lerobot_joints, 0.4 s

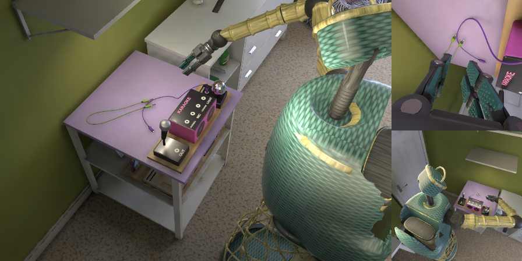R joints 91 67 57 90 -23 -25 -99, 805 -420 203, 48 62 -62, -86 47 -20, 31. Torso joints 824. Base. Camera 51 759 1496, 31 -53 -79, -85 -52 2
{"j1.pos": 91.3, "j2.pos": 66.9, "j3.pos": 57.2, "j4.pos": 90.1, "j5.pos": -22.9, "j6.pos": -24.6, "j7.pos": -98.6, "grip.pos": 27, "t1.pos": 824.4, "forward.pos": 0.0, "left.pos": 0.0, "turn_left.pos": 0.0}

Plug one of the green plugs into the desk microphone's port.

{"j1.pos": 92.7, "j2.pos": 62.4, "j3.pos": 52.9, "j4.pos": 93.9, "j5.pos": -6.2, "j6.pos": -7.3, "j7.pos": -73.0, "grip.pos": 63, "t1.pos": 824.4, "forward.pos": -0.1, "left.pos": 0.0, "turn_left.pos": 0.0}
